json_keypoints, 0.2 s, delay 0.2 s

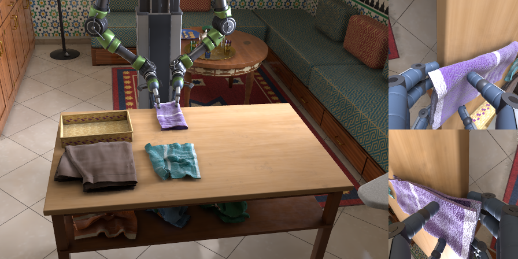R 315 -53 10, 63 15 -76, -77 1 -64, 40, tips 0 -29 146, 12 28 147, -12 28 147. L 315 39 14, 63 -16 -76, 77 -1 64, 40, tips 0 29 146, 12 -28 147, -12 -29 147. Base. Camera 2204 -292 1036, -83 19 -52, 19 98 5
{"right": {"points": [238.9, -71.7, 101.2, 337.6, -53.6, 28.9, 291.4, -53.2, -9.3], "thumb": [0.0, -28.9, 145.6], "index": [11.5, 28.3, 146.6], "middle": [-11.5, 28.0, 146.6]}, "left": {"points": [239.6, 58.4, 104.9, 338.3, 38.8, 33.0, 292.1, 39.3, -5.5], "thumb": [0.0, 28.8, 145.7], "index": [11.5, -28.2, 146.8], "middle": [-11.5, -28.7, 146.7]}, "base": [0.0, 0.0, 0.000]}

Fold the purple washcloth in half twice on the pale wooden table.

{"right": {"points": [234.1, -71.3, 106.9, 329.2, -53.2, 31.7, 290.3, -52.8, -0.5], "thumb": [0.0, -23.6, 145.3], "index": [11.5, 24.2, 146.5], "middle": [-11.5, 23.9, 146.6]}, "left": {"points": [235.1, 58.2, 109.9, 323.8, 38.8, 29.7, 297.7, 39.0, 8.0], "thumb": [0.0, 13.6, 141.4], "index": [11.5, -16.5, 143.7], "middle": [-11.5, -17.0, 143.6]}}
